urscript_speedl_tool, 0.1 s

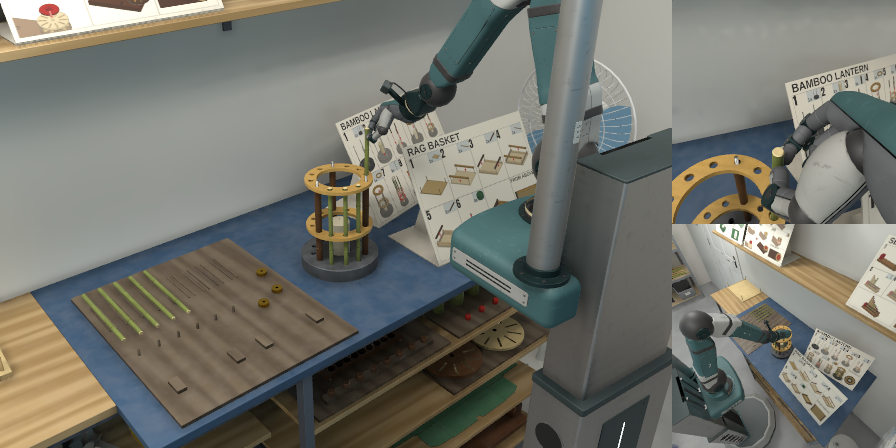R 61 599 1481, -61 79 -1, 0 1 100, 0, tips 18 36 106, 19 55 108, 7 45 63. Base. Camera 1764, -1 48 88, 100 2 0

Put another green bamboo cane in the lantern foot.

speedl(in_tool([-0.016, -0.001, 0.014, 0.00, 0.00, 0.00]), a=5)
rq_move(255)
set_thumb([0.000, 0.000, 0.000])
set_index([0.000, 0.000, 0.000])
set_middle([0.000, 0.000, 0.000])
set_base([0.000, 0.000, 0.00])
